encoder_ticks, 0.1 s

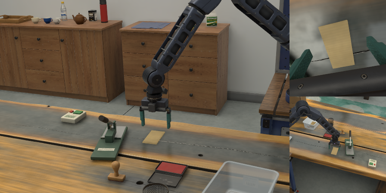R joints 62 44 9 99 -10 38 -51, 562 -693 54, 0 1 -100, -6 100 1, 110. Camera 2098 -42 800, -85 -39 -34, -40 92 -4
2756,2553,2154,3171,1929,2483,1468,110

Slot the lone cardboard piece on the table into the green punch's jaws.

2754,2568,2150,3171,1926,2462,1470,110
